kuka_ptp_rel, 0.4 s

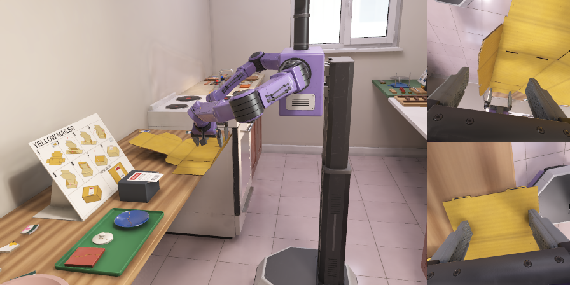R joints 91 50 60 100 -75 -72 -19, 479 -242 855, 0 0 -100, -100 0 0, 93. L joints 69 66 91 117 -61 -58 -36, 424 131 945, 0 -61 -79, 100 0 0, 93. Torso joints 824. Base. Camera 29 1652 1439, 23 -93 -30, -97 -22 -5

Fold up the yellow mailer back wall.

R: PTP_REL {A1 0.06, A2 0.05, A3 0.00, A4 0.07, A5 0.02, A6 -0.05, A7 0.03}
R: GRIP(94.0)
L: PTP_REL {A1 0.68, A2 -7.07, A3 3.90, A4 -13.31, A5 8.22, A6 -6.42, A7 -4.17}
